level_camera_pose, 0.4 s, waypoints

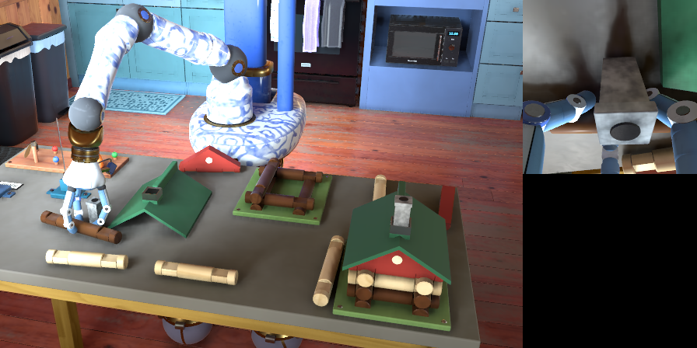R -405 692 1149, -10 97 -21, 56 -12 -82, 37, tips 0 -25 147, 22 12 147, -25 15 148. Base. Camera 710, 0 44 90, 100 0 0
R399673537490597479556488418037t500500500i500500500m500500500 B500500500

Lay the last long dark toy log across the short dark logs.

R399671537489597478555487418021t500504497i495499498m511493495 B499500500
